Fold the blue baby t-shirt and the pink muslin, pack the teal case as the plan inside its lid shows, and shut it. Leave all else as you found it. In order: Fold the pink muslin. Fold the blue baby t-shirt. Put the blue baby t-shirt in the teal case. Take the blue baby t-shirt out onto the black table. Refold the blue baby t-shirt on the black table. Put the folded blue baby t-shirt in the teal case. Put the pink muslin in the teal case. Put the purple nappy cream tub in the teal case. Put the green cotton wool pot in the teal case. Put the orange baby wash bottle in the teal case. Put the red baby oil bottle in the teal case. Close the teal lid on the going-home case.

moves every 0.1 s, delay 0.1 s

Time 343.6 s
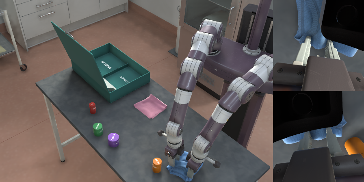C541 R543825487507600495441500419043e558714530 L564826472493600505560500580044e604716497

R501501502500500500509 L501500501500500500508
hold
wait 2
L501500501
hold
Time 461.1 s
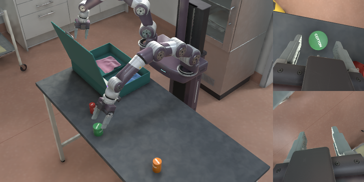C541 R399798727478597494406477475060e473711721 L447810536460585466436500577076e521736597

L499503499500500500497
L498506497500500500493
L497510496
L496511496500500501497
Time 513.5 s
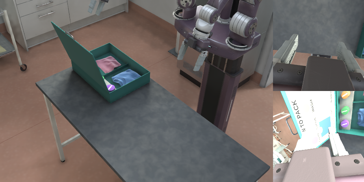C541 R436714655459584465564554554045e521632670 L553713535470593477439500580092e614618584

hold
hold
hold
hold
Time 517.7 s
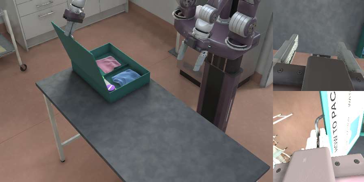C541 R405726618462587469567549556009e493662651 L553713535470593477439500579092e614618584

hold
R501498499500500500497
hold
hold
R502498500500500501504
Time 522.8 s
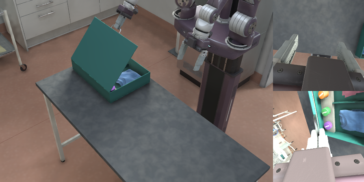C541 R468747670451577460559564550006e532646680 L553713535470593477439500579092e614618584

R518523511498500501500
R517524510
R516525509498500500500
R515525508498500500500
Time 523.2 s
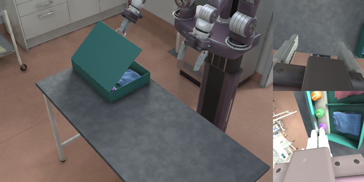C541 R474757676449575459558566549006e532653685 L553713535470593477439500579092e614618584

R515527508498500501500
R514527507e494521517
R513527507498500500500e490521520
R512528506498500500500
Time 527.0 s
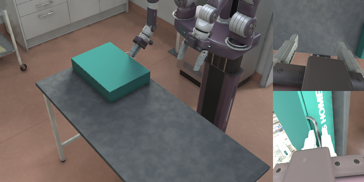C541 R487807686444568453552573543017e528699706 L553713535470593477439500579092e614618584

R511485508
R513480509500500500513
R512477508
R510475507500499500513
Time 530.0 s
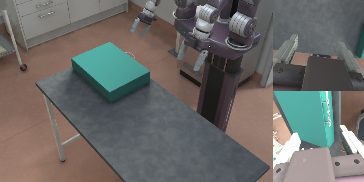C541 R497771694455582464563558552094e537658700 L553713535470593477439500579092e614617584

hold
hold
hold
hold
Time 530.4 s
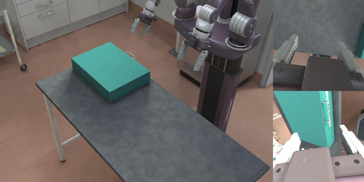C541 R497771695455582464563558552094e537658700 L553713535470593477439500579092e614617584

done
